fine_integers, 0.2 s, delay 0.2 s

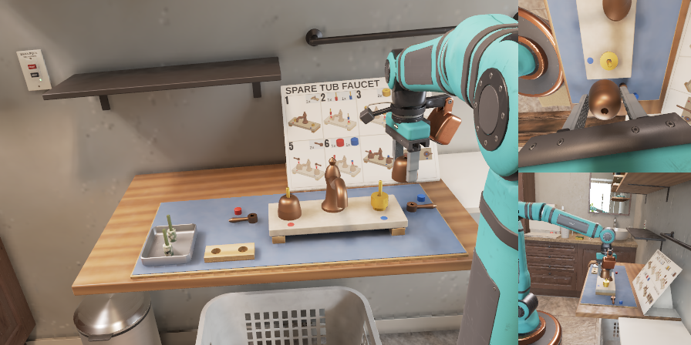R 552 -110 911, 0 -1 -100, 100 4 0, 55. Camera -289 292 1364, 90 -9 -44, -14 -99 -9
55191,-11047,91114,21791,22573,-133,5528

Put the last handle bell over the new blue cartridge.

57092,-6229,90974,18791,25217,-90,4537
